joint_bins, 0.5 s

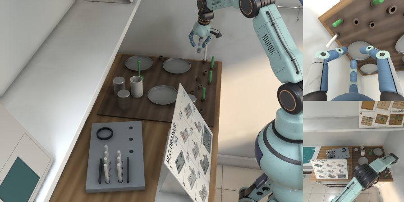R joints 53 39 77 6 51 -90, 380 -507 164, 11 -13 -99, 83 56 1, 38, tips 0 -27 146, 23 13 147, -23 14 147. Torso joints 310. Base. Camera 328 1128 1148, 14 -76 -64, -99 -17 -2

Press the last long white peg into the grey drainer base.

148 157 84 127 144 126 68 128 128 128 128 128 128 128 128 128 128 128 128 128
